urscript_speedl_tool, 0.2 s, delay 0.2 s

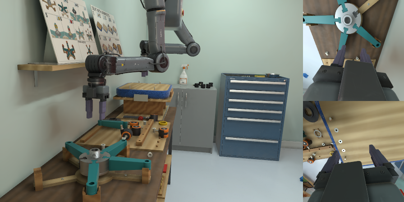R -44 162 1836, 0 100 0, 15 0 99, 94. L -218 258 980, -1 100 -6, -95 1 31, 47. Base. Camera 474, 1 19 98, 100 -3 0

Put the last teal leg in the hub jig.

speedl(in_tool([0.000, 0.000, 0.000, 0.00, 0.00, 0.00]), a=5) # right
rq_move(0) # right
speedl(in_tool([-0.235, 0.135, -0.021, -0.07, 0.09, 0.76]), a=5) # left
rq_move(127) # left
set_base([0.000, 0.000, 0.00])
